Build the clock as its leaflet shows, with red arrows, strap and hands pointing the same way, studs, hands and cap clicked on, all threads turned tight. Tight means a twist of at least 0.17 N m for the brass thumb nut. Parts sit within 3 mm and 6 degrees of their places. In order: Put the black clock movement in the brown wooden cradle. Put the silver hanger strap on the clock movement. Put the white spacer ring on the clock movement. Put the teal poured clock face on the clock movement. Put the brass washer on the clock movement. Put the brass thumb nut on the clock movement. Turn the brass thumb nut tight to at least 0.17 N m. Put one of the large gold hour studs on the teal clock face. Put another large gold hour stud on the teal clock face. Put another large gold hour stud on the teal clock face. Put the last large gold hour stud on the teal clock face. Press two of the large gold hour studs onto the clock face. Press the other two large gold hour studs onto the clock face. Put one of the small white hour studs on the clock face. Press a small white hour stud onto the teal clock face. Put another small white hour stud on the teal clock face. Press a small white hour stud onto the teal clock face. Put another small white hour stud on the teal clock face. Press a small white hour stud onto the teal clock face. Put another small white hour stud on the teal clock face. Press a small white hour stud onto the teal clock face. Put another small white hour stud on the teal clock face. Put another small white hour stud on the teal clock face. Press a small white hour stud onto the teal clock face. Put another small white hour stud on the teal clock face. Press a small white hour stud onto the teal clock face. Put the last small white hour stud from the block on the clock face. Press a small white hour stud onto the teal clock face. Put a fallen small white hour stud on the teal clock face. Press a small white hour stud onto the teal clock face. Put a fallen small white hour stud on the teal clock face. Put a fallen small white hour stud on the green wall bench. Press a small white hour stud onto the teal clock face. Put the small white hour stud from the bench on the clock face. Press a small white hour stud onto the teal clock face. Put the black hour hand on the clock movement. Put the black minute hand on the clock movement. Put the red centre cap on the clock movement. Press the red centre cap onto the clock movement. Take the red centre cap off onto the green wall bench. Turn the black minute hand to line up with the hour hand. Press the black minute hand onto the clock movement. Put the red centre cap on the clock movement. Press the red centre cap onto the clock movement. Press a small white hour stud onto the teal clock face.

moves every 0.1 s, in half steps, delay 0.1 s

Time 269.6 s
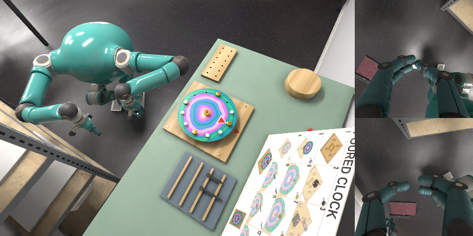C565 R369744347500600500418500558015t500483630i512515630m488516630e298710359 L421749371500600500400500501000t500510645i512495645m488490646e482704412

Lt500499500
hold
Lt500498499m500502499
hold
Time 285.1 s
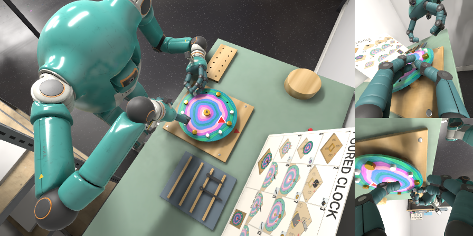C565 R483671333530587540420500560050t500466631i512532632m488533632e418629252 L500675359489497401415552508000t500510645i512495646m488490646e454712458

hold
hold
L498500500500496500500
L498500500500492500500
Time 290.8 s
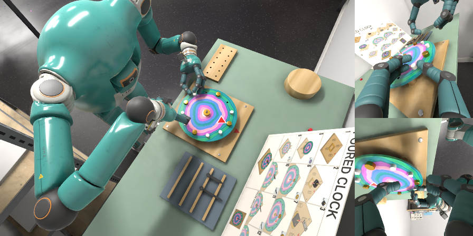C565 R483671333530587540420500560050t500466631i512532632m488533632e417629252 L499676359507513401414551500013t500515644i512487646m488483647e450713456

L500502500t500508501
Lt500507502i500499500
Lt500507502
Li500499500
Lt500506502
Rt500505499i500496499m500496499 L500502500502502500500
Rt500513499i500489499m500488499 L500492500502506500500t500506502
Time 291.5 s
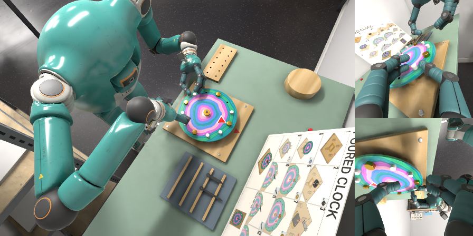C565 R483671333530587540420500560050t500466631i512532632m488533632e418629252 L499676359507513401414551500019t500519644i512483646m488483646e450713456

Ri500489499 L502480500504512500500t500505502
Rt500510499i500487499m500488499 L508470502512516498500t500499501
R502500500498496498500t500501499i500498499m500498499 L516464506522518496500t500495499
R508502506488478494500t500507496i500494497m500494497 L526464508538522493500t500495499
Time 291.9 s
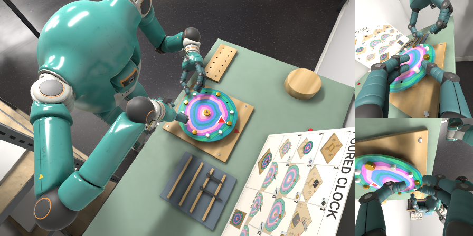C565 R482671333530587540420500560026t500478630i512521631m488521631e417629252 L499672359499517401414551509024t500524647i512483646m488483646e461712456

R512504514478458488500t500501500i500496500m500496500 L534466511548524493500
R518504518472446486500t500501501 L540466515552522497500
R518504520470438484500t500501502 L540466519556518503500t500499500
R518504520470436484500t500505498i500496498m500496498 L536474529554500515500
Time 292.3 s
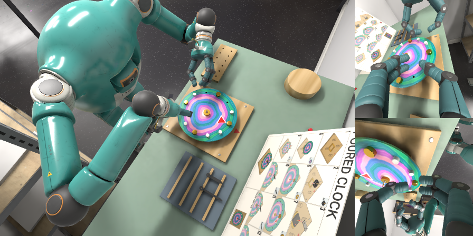C565 R485671336526590535407513536018t500481629i512516630m488516630e425630255 L506664361485547413420546539019t500519646i512483646m488483646e496695455

R518506520470434486500t500514492i500489494m500489494 L533482540548480527500e570408511
R518504522470434488500t500502499i500498500m500498500 L527490544542466531500e549414535
R518504522472434490500t500497502i500504502m500503502 L525494544540460531500e537410551
R518504520474432492500t500494505 L525496542538454529500e527414548
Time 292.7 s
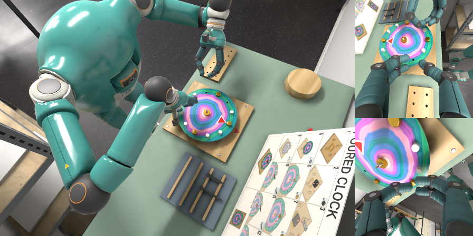C565 R489672340519595526404524484002t500490625i512509627m488509627e437629262 L512660370481572434411515542018t500518646i512483646m488483646e514674457

R518506518476430494500i500504502 L525494540536452525500e519414546
R518508520476430496500t500499501m500502501 L525494542534450523500e513422536
R518506520478432496500 L523494542534450521500e508424532
R520506520480430498500 L523496542534448517500e506422528
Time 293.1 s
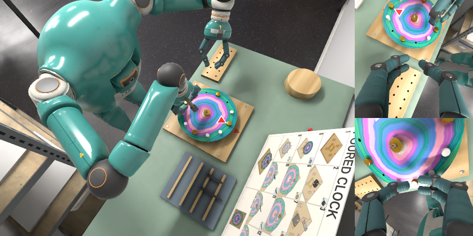C565 R492674344512598516427520435014t500484630i512515631m488515630e448627270 L518659379486585450401489509018t500518646i512483646m488483646e519656467

R520508520480430500500 L523496542534448515500e502420526
R518508520482428502500 L525494542532446514500e500428520
R518508520484430504500 L525494542532444510500e498430514
R514508518488440504500 L523496542532444508500e498438508
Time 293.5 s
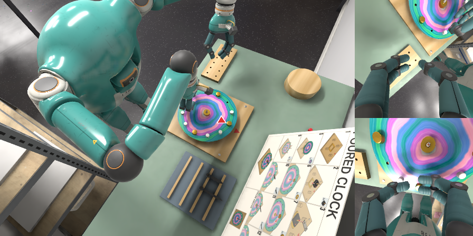C565 R497675348505600506471507405015t500484629i512516631m488515631e456626279 L523658388491594468408480466018t500518646i512483646m488483646e519639472

R512504514490454504500 L523494540530444504500e496442508
R506504506494474502500 L523496542528444502500e496452502
L523494540526444500500e494452504
L518496532522454498500e498464496
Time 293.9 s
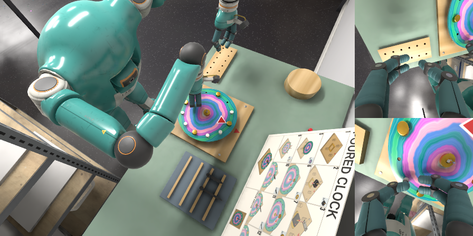C565 R499676350500600500505500400015t500484629i512516631m488515631e461625286 L528657398497599488432489428018t500518646i512483646m488483646e518627474

L512498522516468496500e498476500
L506500512508484498500
R500500500500500500500
L500500500502500500500
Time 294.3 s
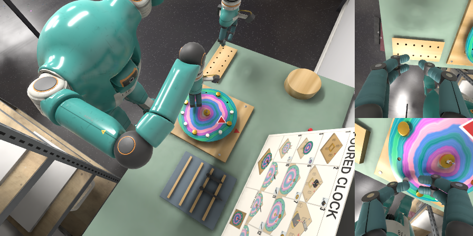C565 R499676350500600500505500400015t500484629i512516631m488515631e461625286 L531657403500600499453499412018t500518646i512483646m488483646e518621474

hold
L500500500500500500500
hold
hold
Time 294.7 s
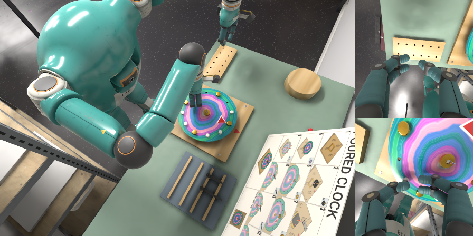C565 R499676350500600500505500400015t500484629i512516631m488515631e461625286 L531657403500600500453500412018t500518646i512483646m488483646e518621473

hold
R502508500
R502516502
R500520502
R500522500
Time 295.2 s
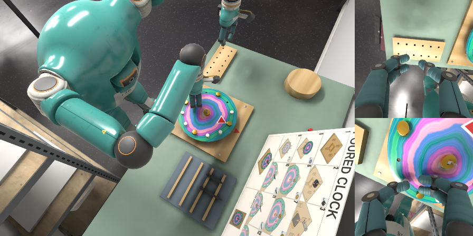C565 R499678350500600500505500400014t500484629i512516631m488515631e461626286 L531657403500600500453500412018t500518646i512483646m488483646e518621474

R500526498t500498502
R500528496t500497504
Rt500496506
R500524494t500495507
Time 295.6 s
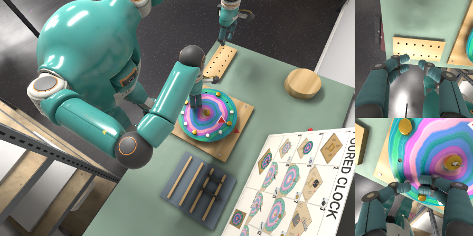C565 R499679351501600501506501400012t500486624i512516631m488515631e461627286 L530657404500600500453500412018t500518646i512483646m488483646e518621474

Rt500494508
Rt500493509
Rt500493510
Rt500492511
Rt500491511
Rt500490512
hold
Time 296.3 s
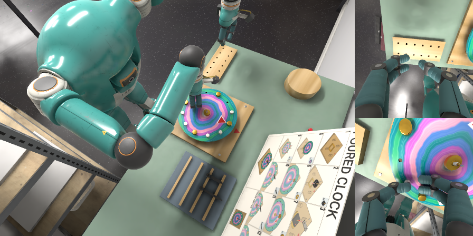C565 R499679351501600502506501400012t500486625i512516631m488515631e461627286 L530657404500600500453500412018t500518646i512483646m488483646e518621474

R500526494t500489512
R500522494t500488512
R500502494t500487512
R500482494
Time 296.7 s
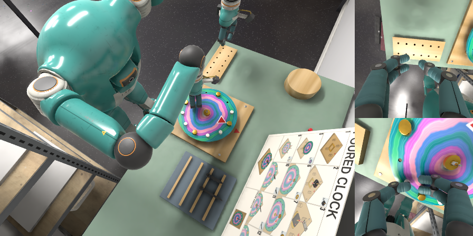C565 R499679351501600502505502400013t500486628i512516631m488515631e461627285 L530657404500600500453500412018t500518646i512483646m488483646e518621474

R496472488498504502500t500489508
R488468476498510500500
R477466444498520500500t500505495
R469468414500528500500t500509492
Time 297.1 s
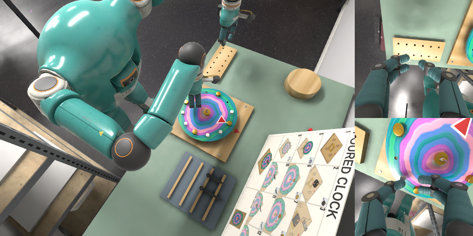C565 R498673348500600500502500400025t500474638i512516631m488515631e459624283 L531657404500600500453500412018t500518646i512483646m488483646e518621474

R467468400500532500500t500508492
R464466399500532502500
R465466401500534502500t500502498
R465466403500534502500e421478445
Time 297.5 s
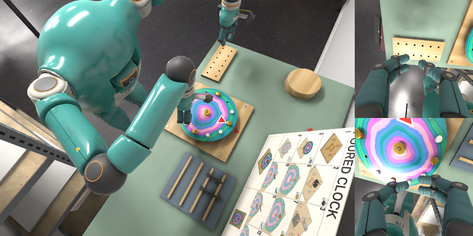C565 R491666328501600500479500402016t500482630i512516631m488515631e446620269 L531657403500600500453500412018t500518646i512483646m488483646e518621474

R467470410498530502500e425478455
R473474422498526500500e433482465
R481482444500518500500
R489490466500510502500
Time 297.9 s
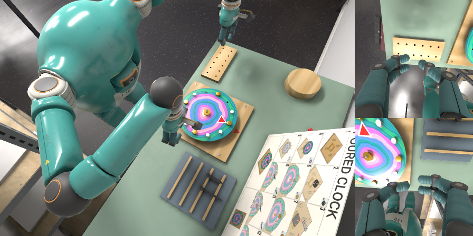C565 R484659308501600500457500410015t500483630i512516631m488515631e429616259 L531656403500600500453500412018t500518646i512483646m488483646e518621474

R496494484
R500498496500502500500
R500500500
hold
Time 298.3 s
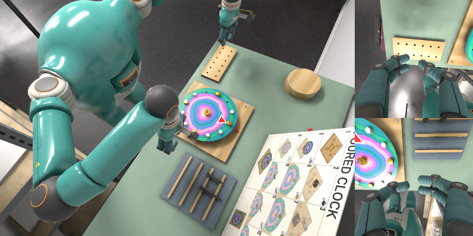C565 R482657304500600500453500412015t500483630i512516631m488515631e426615257 L531657404500600500453500412018t500518646i512483646m488483646e518621474

hold
hold
B498502499
B494506498
B490510496
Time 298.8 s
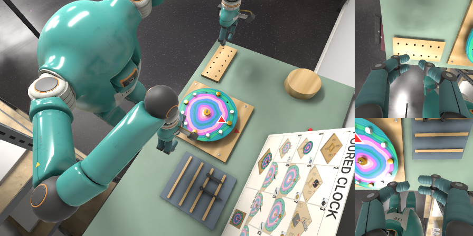C565 R482658304500600501453501412015t500483630i512516631m488515631e425615257 L530657404500600500453500412018t500518646i512483646m488483646e518621474

B487515494
B484519492
B480522491
B477525490
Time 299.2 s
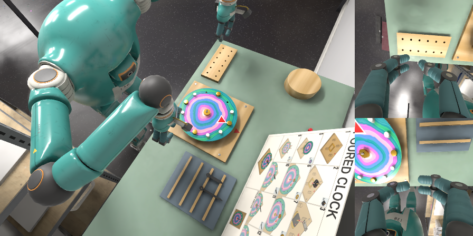C565 R478658312500600501451500413015t500483630i512516631m488515631e421615265 L529657410500600500451500413018t500518646i512483646m488483646e517621480

B474529489
B472532488
B470534487
B469535486
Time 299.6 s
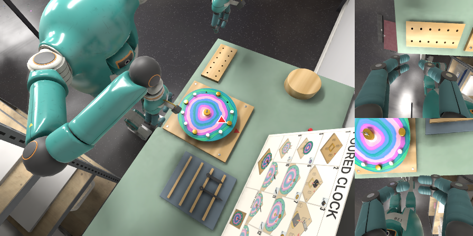C565 R471658326500600501448500415015t500483630i512516631m488515631e413615280 L525657423500600500448500415018t500518646i512483646m488483646e516621492

B468536485
B466538485
B466538485
B466539485
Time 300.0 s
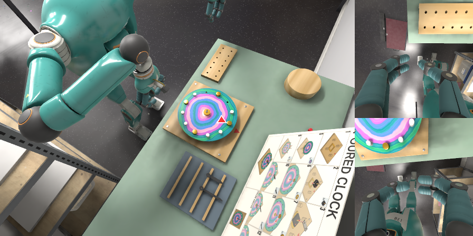C565 R463658344500600501444501417015t500483630i512516631m488515631e403615300 L521657438500600500444500417018t500518646i512483646m488483646e516621507

B467538485
B467537486
B469535486
B470534487
